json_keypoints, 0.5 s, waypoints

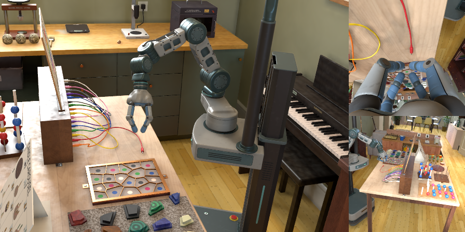R 383 221 99, -12 50 -86, -83 43 37, 23, tips 0 -21 157, 21 0 157, 0 21 157, -21 0 157. Base. Camera 37 1670 925, 12 -88 -45, -98 -17 7
{"arm": {"points": [396.9, 160.9, 201.5, 400.5, 212.3, 91.0, 364.8, 230.7, 106.8], "thumb": [0.0, -21.1, 157.3], "index": [21.2, 0.0, 157.1], "middle": [0.0, 21.1, 157.3], "ring": [-20.9, 0.0, 157.2]}, "base": [0.0, 0.0, 0.000]}

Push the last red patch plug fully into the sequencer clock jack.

{"arm": {"points": [384.1, 172.0, 178.3, 382.4, 221.0, 66.6, 344.5, 235.5, 82.0], "thumb": [0.0, -21.6, 157.3], "index": [21.9, 0.0, 157.1], "middle": [0.0, 20.8, 157.4], "ring": [-21.0, 0.0, 157.3]}}
